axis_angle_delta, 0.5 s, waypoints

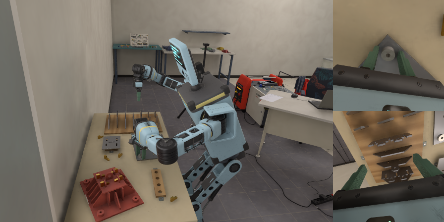R 440 -351 1070, 1 1 -100, 0 100 1, 110. L 453 117 870, 0 0 -100, 57 -82 0, 44. Base. Camera 539 1297 1677, -17 -90 -40, -98 17 5

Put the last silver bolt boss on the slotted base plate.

right position: -2.1 -1.5 -1.9; rotation: 0.00 0.01 -1.00 14.3; gripper: 6.4
left position: -0.1 2.3 3.1; rotation: 0.96 0.19 0.23 0.1; gripper: 4.4
base: 0.0 0.0 0.0
